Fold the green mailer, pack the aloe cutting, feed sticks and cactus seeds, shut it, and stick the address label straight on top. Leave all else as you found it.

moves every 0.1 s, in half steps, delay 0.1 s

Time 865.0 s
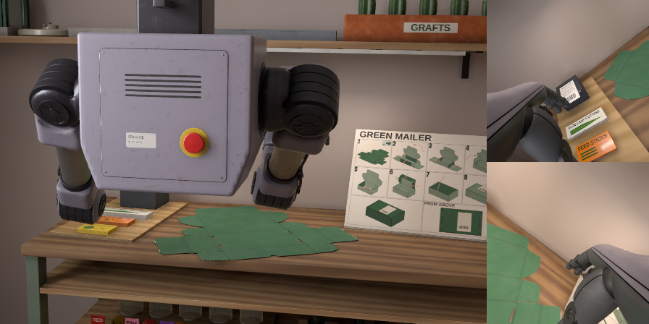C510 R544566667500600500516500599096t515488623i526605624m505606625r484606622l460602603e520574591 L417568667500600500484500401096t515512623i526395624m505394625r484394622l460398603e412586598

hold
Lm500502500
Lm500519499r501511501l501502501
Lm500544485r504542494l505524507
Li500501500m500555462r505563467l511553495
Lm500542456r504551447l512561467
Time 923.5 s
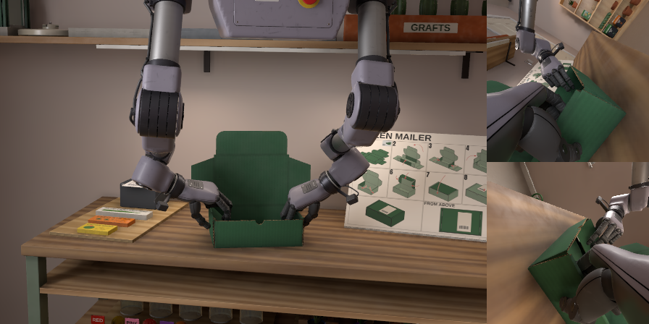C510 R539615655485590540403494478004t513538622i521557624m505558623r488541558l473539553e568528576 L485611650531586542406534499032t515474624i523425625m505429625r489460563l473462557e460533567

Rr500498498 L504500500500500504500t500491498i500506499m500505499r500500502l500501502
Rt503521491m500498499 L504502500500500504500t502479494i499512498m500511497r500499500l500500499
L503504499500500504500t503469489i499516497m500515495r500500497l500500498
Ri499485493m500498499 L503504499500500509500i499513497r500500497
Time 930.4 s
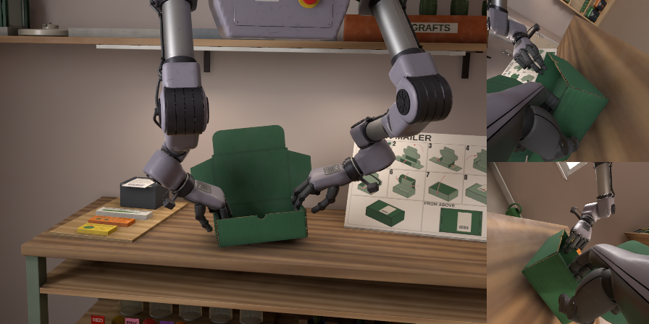C510 R549604653470588536405475484029t516541620i524585626m505585628r489540561l473538556e594524574 L485614649511589544401514497012t515466624i522438626m505439626r489459564l473462560e472531565

R520520500r500500497l500500498 L478522501r500500505
R501510498r500501497l500501498 Lr500501506
R484504497l500501498 Lr500502507
R473500497r500501498l500501498 Lr500503508
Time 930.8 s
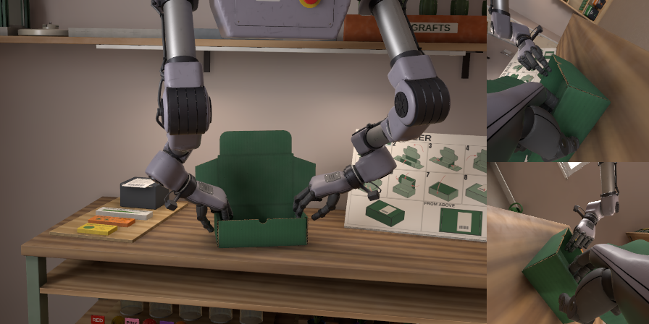C510 R547607653470588537405474483023t516541620i523579626m505580627r488541558l473538553e591525575 L485615650511589545401513497009t515466624i521442625m505442625r489459562l473462560e473531565

R477488496r500501498l500501498
R495454496r500501499
R517430497t500499500i499490498m500490497r500501499l500501499 Li498523487m500521485r500500510
R549430498t500498500r500501499l500501499 Lr500498512
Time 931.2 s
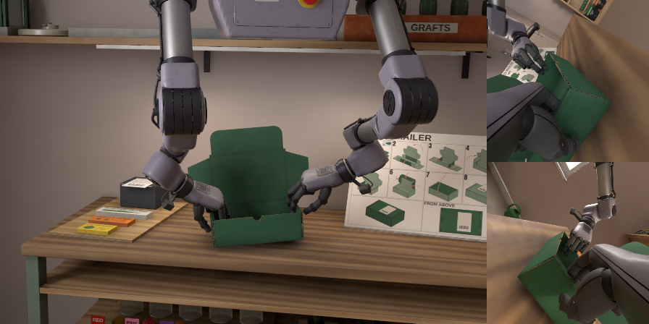C510 R543599652469588536405474483024t516541620i523579627m505580628r488542556l472540551e588523571 L484615650511589545401514496007t515466624i521443624m505444624r489463561l473462560e471531565

R569442498t500499500m500482495 Li498523488m500520486
R556462497i498475497r500501500
R496502500500500500500t500501500i498477499m500474494 L498500499500500500500r500499508
R466522498t500496501i500498499m500499498r500500502l500499501 Li499515491r500498510
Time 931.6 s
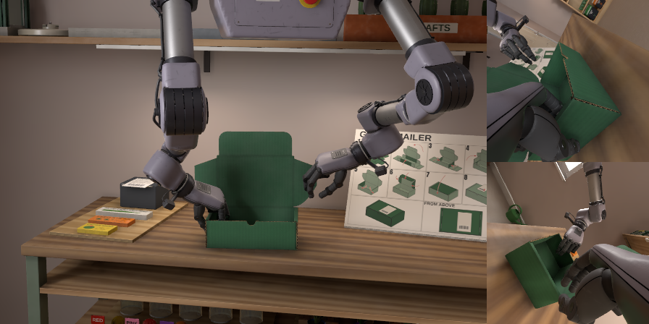C510 R553592652472589536404476483010t516540620i522564624m505564623r488543556l472540551e602517571 L485614650511589545401514497006t514471625i521452621m505449620r489462564l473462560e471531565

Rt499484503i501510501m500511501r500498506l500499504 Lt502489498i499507496m500509494
Rt499474504i501516501m500518502r500498506l501498508 L506506501t503486498i500503498m500507496r500498506
Rt499476503i501516501m500516502r500499505 Lt503483497i500499500m500505497
Rr500499505 Lt504480496i500497502m500500501r500499505
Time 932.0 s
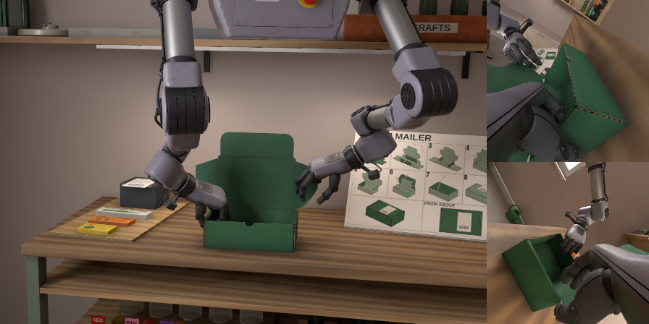C510 R548594652471589536404475484046t515518624i523579626m505579625r489541562l473538558e595520570 L486614649512588545401515496006t513478626i520458618m505455617r489459573l473462560e473530565

Rr500499504l500500502 Lt504479495i500495503m500498502
Rr500499503 Lt505477495i501493504m500496503r500500501
Lt505477494i501493503r500501499
Lt504478494i501493503m500495503r500501498
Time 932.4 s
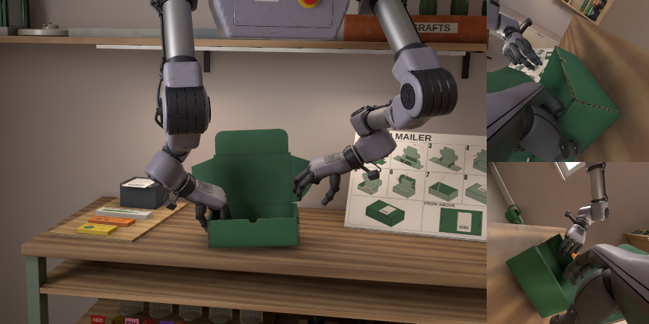C510 R548594652471589536404475484056t515511625i524583625m505582625r489540566l473538559e595520570 L486614649511589545401514497005t515469625i521449622m505449621r489458574l473462560e473530565

Lt503481493i501493502m500495502r500501497
R503498499t500503500i500498500m500498500 L500502500498500499500t502481493i501494502m500494503r500502496
R510492498t500506500i499494500m500495500 L497502501498500504500i500495501m500495502r500502495
R516486498t500509500i499490500m500491500 L492500503499500508500i500497501m500496502
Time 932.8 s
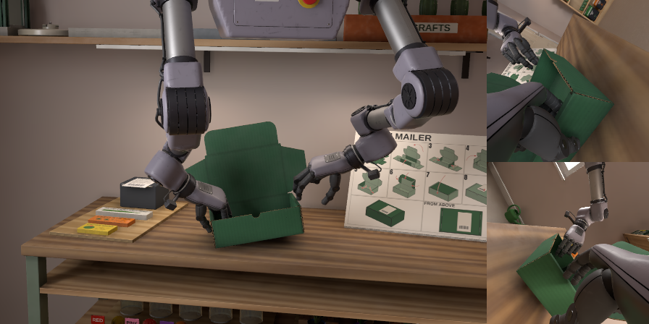C510 R549593652471589536404475484052t515513625i524581625m505581625r489540566l473538560e597519570 L485615649510589544401512497006t516463623i522441625m505443624r489458570l473462560e474530565

R518480499t500511500i499489500m500490500 L482498505498500514500m500497501r500502496
R514482498t500507500 L471500511498502519500t500489496r500501497
R508490497t500504499i500498500m500498500l500500499 L460500515499508513500t499491497i500504499r500501496
Rt500499500i500499500m500499500l500499500 L447500520499516506500t499492497
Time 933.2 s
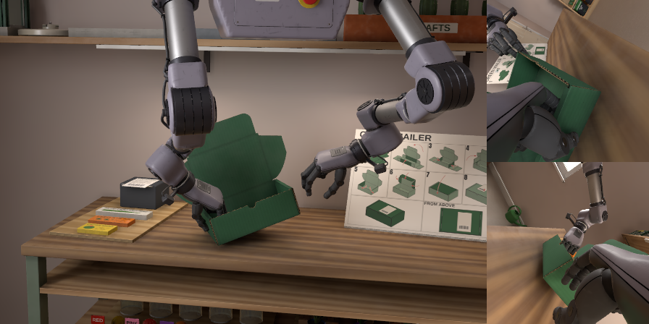C510 R552590651471589536404476484033t515523625i523571625m505571625r489540566l473538559e603517570 L481615651501590543400502498007t518460622i522437626m505440625r489459567l473462560e476531566

Rt500502500i500497500m500497500 L437500524501520503500t498493498i500505499r500501497
Rt500503500i500498500m500498500 L435500528502520501500t498494498i500506499
Rt501511498i500494499m500495499r500500498l500501498 L435502528500520500500t498495499r500501499
Rt500502500i500498500m500498500r500500501l500501500 L438502525499520502500t498495498r500501500
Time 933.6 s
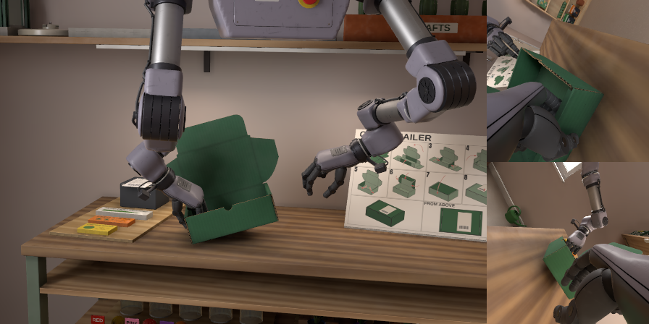C510 R552590651471589536404475484026t515527624i522568625m505569625r489540566l473537559e603516570 L465615657506590543401500515008t516462623i522439626m505440625r489460564l473462560e456535573

Rt500504499i500497499r500501500 L449500521499518502500t498495498i500505498r500501501
Rt500508498i500496499m500496499r500501498l500500499 L466500513500512500500t498497498i500503498m500499500
Rt500498500i500501500m500500501r500500501l500500501 L482502505t498502499i500499499m500495500
Rt500495501r500499501 L492500503t498505499i501495499m500493500r500501502
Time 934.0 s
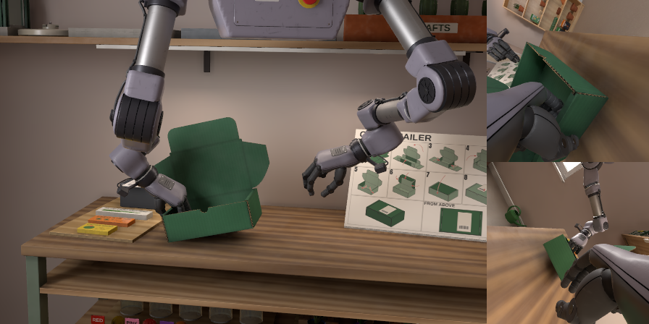C510 R552590651471589536404475484016t515533623i522564624m505565624r489541564l473538558e603516570 L457615660510590542403499524010t515464623i522440625m505439625r489461564l473462560e447536578

L496500500t498507500i501494500
Rm500501500 L496502500t499507501i501494500r500500502
L496502500t501505501i500497501
L496496500t502505501i500497501m500499500r500499502
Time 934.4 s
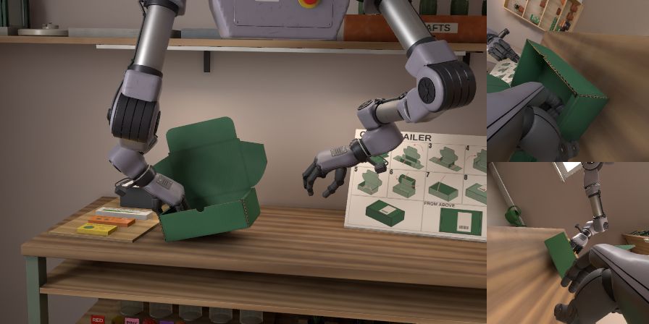C510 R552590651471589536404475484026t515526624i522567625m505567625r489540566l473538560e603516570 L456615660510590542403499524024t513472624i522433625m505433625r489461565l473462560e446536579

L497476497t502507501i500495501m500495500r500499502
L499452493t501509500i501492500m500492500
R500500500 L496430489t500511500i501490500m500490500r500499500
L492422490499494497500t500511500i501489500m500489500r500500499
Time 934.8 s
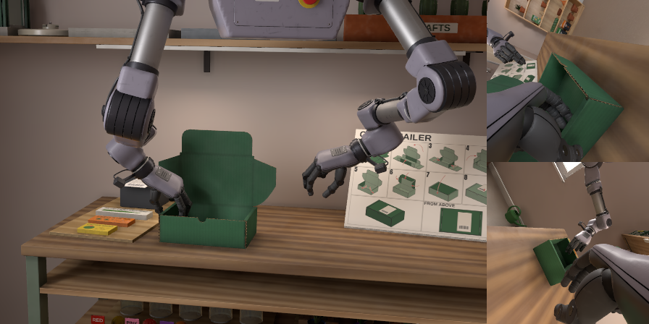C510 R552590651471589536404475484026t515526624i522567625m505567625r489540566l473538560e604516570 L455605659509590542403499524041t515481624i523425625m505425625r489460567l473462560e441533574

L479446497490472493500t500511500i501489500m500489500r500500499
L469474506483450488500t500508500m500492500
L463490510480440487500
L459496508480438487500
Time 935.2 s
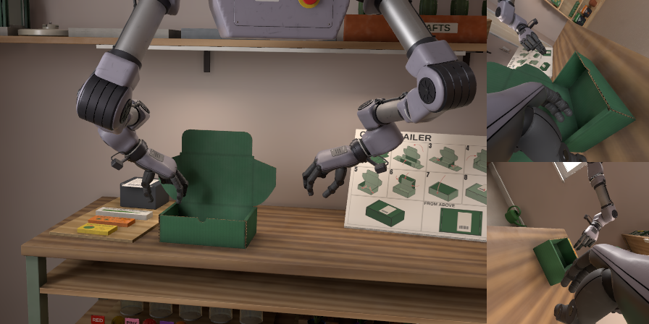C510 R552590651471589536404475484026t515526624i522567625m505567625r489540566l473538560e604516570 L449597659504594534401507492062t515492624i524415625m505414625r489460566l473462560e430526569

L458498510480434487500
L459498508480436487500
L459498508480436487500
L458498510479438488500
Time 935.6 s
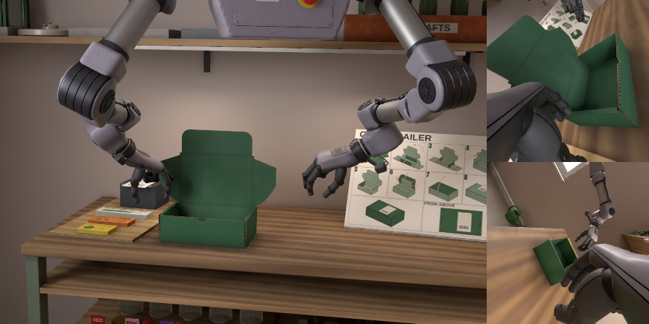C510 R552590651471589536404475484026t515526624i522567625m505567625r489540566l473538560e604516570 L440597661501598519418511444063t515492624i524415625m505414625r489460566l473462560e423521566

L458500510481438489500
L457500509481436489500
L457498507479436488500
L459498508479440488500
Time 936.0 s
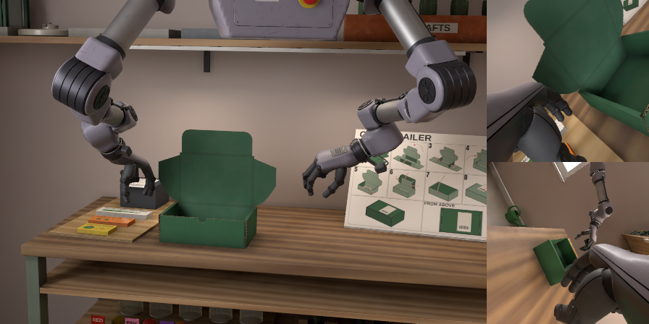C510 R552590651471589536404475484026t515526624i522567625m505567625r489540566l473538560e604516570 L432596662504600505449507414063t515492624i524415625m505414625r489460566l473462560e422519565

L466500507484452491500
L476500505489464495500
L488502501
L497502501500494500500
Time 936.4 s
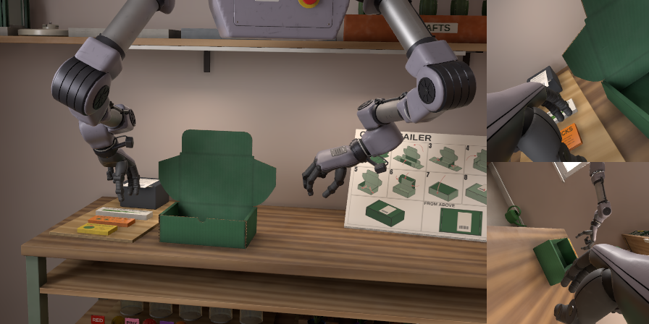C510 R552590651471589536404475484026t515526624i522567625m505567625r489540566l473538560e603516570 L426596663511599497479499402063t515492624i524415625m505414625r489460566l473462560e422520565

hold
hold
B500499500
B497490500
L500500500 B492475500
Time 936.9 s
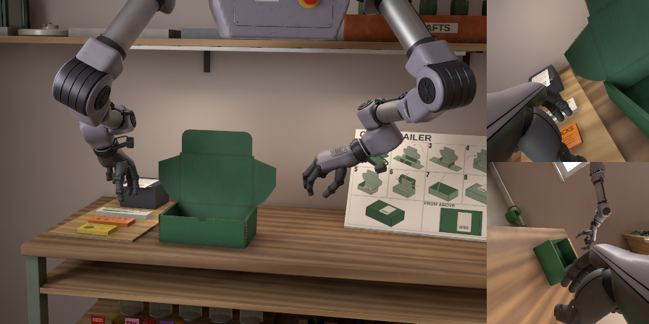C510 R552590651471589536404475484026t515526624i522567625m505567625r489540566l473538560e605516570 L426596663511599498480500402063t515492624i524415625m505414625r489460566l473462560e424520565

B488463500
B487459500
B489465500
B494480500
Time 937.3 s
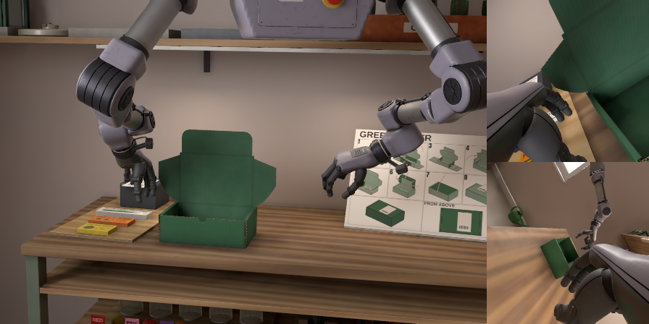C510 R569590648471589536404476484026t515526624i522567625m505567625r489540566l473538560e622516567 L443596660511599498480500402063t515492624i524415625m505414625r489460566l473462560e440520562

hold
hold
hold
hold
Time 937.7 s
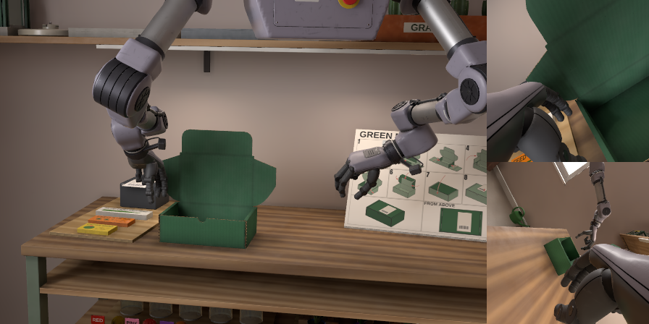C510 R571590648471589536405475484026t515526624i522567625m505567625r489540566l473538560e623516567 L445596660510599498480500402063t515492624i524415625m505414625r489460566l473462560e442520562

hold
hold
L478496499
L455492502
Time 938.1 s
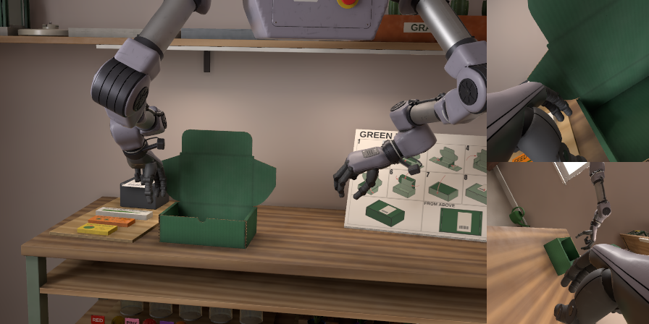C510 R572590648471589536404475484026t515526624i522567625m505567625r489540566l473538560e623516567 L445596660511599498480500402063t515492624i524415625m505414625r489460566l473462560e440518562

L435492508
L431494522
L442502546502502501500
L456510568
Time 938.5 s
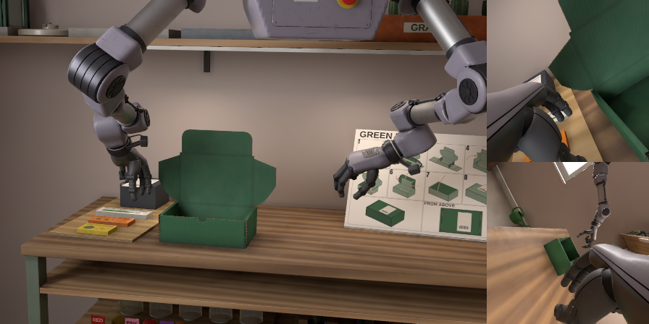C510 R571590648471589536404475484026t515526624i522567625m505567625r489540566l473538560e623516567 L431595663511599498480500402063t515492624i524415625m505414625r489460566l473462560e428513569

L469514583500504500500
L472516586499506502500
L472516588
L473516584500504500500
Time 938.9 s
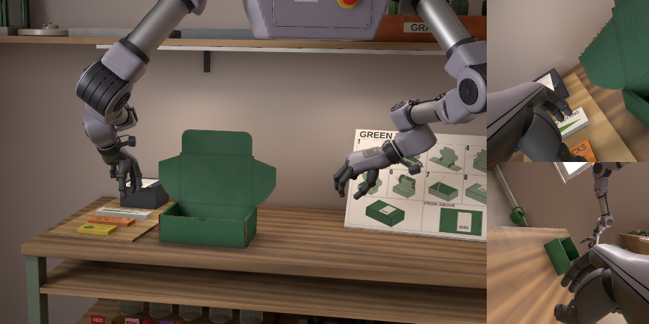C510 R572590648471589536404476484026t515526624i522567625m505567625r489540566l473538560e623516567 L424598681510599497476500403063t515492624i524415625m505414625r489460566l473462560e432525588

L480512570
L485508548499502502500
L492506523
hold
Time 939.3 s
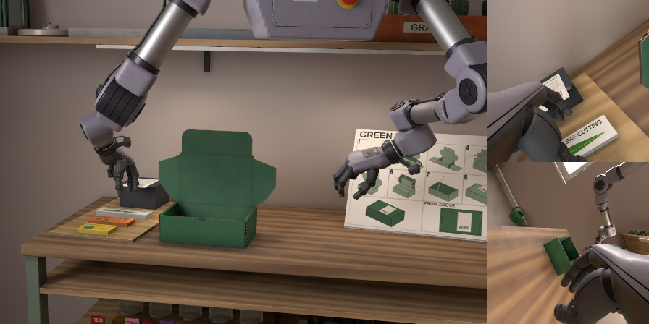C510 R572590648471589536404475484026t515526624i522567625m505567625r489540566l473538560e623516567 L420601695511599497474500403063t515492624i524415625m505414625r489460566l473462560e435530602

L498500499
hold
hold
hold
L492532503t500499500i500501500m500501500
